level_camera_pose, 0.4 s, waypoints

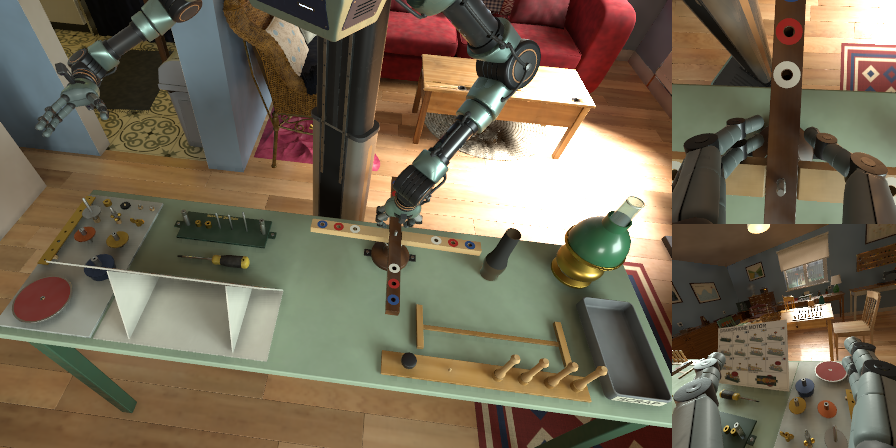R -610 598 803, 22 7 -97, -96 17 -21, 126, tips 0 -75 146, 12 74 147, -12 74 147. L 206 821 703, 2 94 33, 99 2 -12, 44, tips 0 31 145, 12 -30 147, -12 -30 147. Base. Camera 916, 4 76 64, 100 -5 0
R348649451522507403404517479126t500500500i500500500m500500500 L552705426502594533599502488044t500500500i500500500m500500500 B500500500

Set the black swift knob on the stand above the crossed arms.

L552697423497595532600503501044t500500501
